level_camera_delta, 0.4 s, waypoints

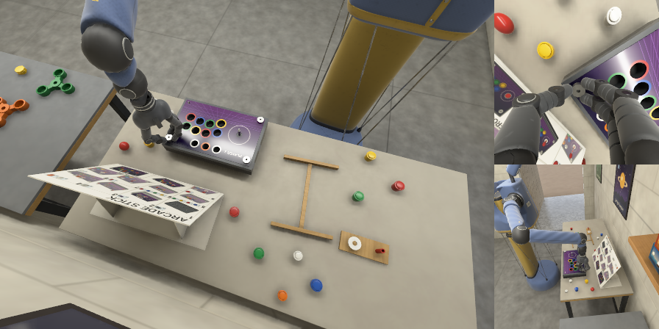R -289 682 403, 0 100 1, 81 -1 59, 13, tips 0 -18 175, 15 17 177, -15 17 177. Base. Camera 765, -1 92 40, 100 1 0

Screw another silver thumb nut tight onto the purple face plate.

R499499503500590501488t500505498i500497499m500497499 B500500500
